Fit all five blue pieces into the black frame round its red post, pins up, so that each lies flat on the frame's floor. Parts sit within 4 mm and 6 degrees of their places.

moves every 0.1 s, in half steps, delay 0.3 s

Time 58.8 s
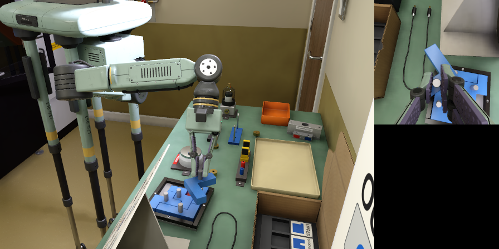C527 R505613410489585448402500521012e422571451

R471514540501540502500e509480508
R471514543500540500500
R474518543500538500500
R474520543500538500500
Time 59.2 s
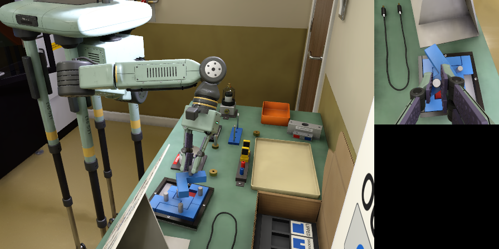C527 R499616418475585453411500546012e424569452

R474524543503538500500
R477530541503534500500
R485540526501522502500
R495544510500510500500
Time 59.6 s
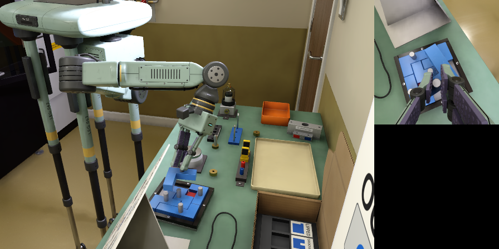C527 R493620427463585461428500569012e425567452

R500530503
hold
hold
hold
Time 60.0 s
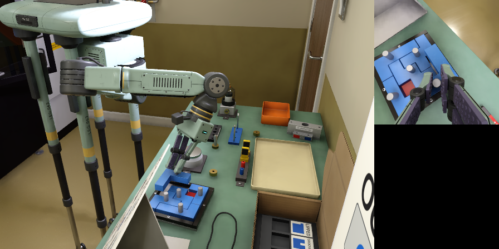C527 R490628433457585469441500581012e426569451

hold
R502502499
R502504499
R502508499
R500510500
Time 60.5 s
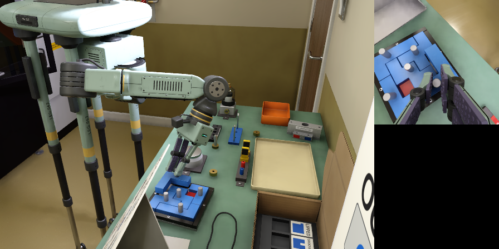C527 R490629433457585469441500581012e426570451

R500510500
R500510500
R500510500
R500510500
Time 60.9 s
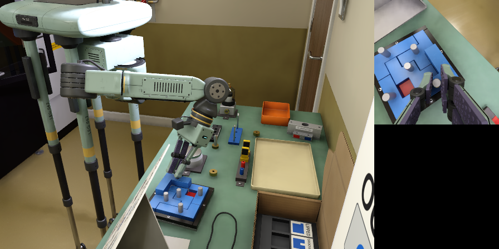C527 R490630433457585469441500581012e426571450

R500510500
R500510500
R500510500
R498510501
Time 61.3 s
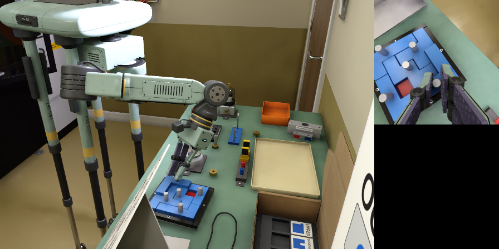C527 R490633433458585469441500581012e426572450

hold
R500502500
hold
hold
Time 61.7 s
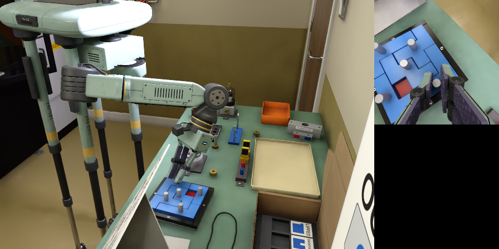C527 R490635433457585469441500581012e426573450

R500502500500500500512
hold
hold
hold
hold
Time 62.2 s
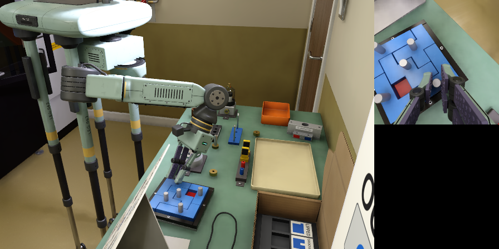C527 R490635433457585469441500581015e426573450

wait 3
R503472495500498500500
R510444487502494499500
R528432462503486497500
R547438438503478497500
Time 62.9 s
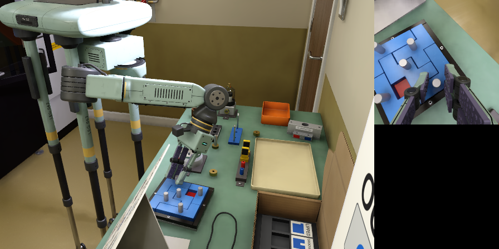C527 R490635433457585469441500581024e426573450

R564450421505470496500e536500493
R568462417503464495500e539508490
R571474417503462495500
R574484420503460495500
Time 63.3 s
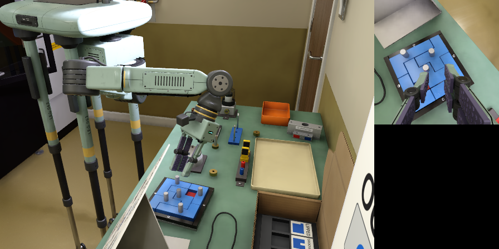C527 R496623425462586467434499575024e429568451

R572498433505458496500
R566510454503460497500
R552528492500466497500
R533538532499478498500
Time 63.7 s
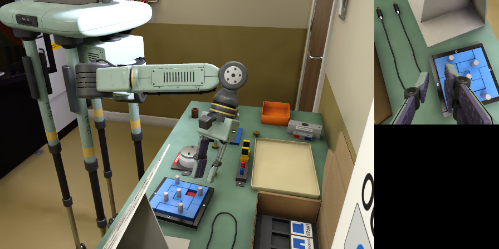C527 R510616409474589462416499555024e438570449

R497526566497502500500
R467504581494524500500
R450488583494536502500
R449480576495538504500
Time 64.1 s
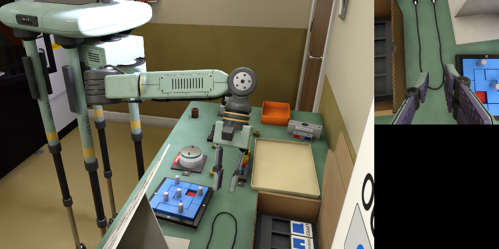C527 R521621406484590459406499534024e442574447

R448474569495540504500
R450472564497540505500
R451468563497540505500
R458470555498536504500
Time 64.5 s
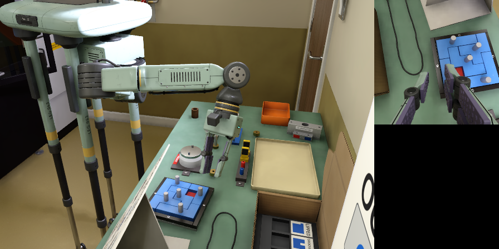C527 R512620423475588459415500553024e438569449

R465472546498530504500
R478474535500524503500e500468518
R490484519
R495492507501506502500
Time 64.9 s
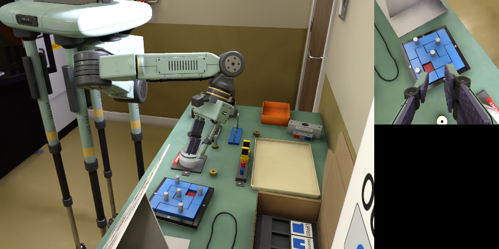C527 R503614435463586465432501574024e435563453

hold
hold
hold
hold
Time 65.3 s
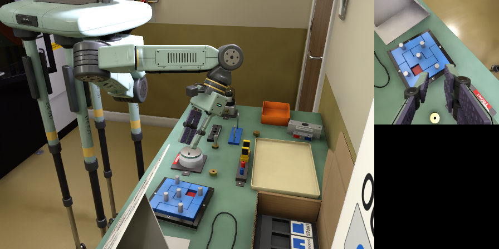C527 R500610440458585469441500580024e435559455

hold
hold
hold
hold
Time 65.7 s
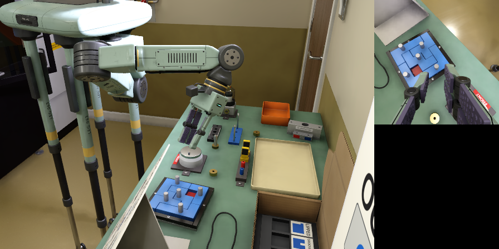C527 R500610440458585469441500581024e435559455

hold
hold
hold
hold
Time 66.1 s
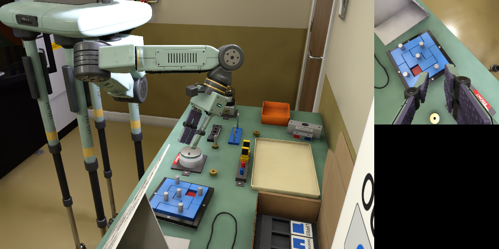C527 R500610440458585469441500581024e435559455

done
